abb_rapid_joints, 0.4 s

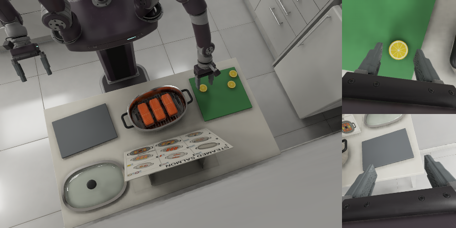R joints 100 -1 40 138 78 54 7, 211 -358 221, 80 0 -60, -4 -100 -5, 94. L joints 33 2 86 67 64 13 87, 409 362 55, 39 1 -92, 4 -100 0, 62. Torso joints 799. Base. Camera 818 -42 1128, -28 16 -95, 35 94 6
T_ROB_R: MoveAbsJ [99.6,-1.5,40.0,138.4,78.3,53.9,7.1], vmax, fine, tool0;
T_ROB_R: g_MoveTo 94.0;
T_ROB_L: MoveAbsJ [33.0,2.2,85.9,66.6,64.4,13.0,87.2], vmax, fine, tool0;
T_ROB_L: g_MoveTo 61.7;
Set_torso [798.8];
Set_base [0.0,0.0,0.0];

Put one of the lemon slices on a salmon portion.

T_ROB_R: MoveAbsJ [99.6,-1.5,40.1,138.4,78.5,53.9,6.9], vmax, fine, tool0;
T_ROB_L: MoveAbsJ [33.4,3.4,86.0,66.0,67.7,12.4,83.6], vmax, fine, tool0;
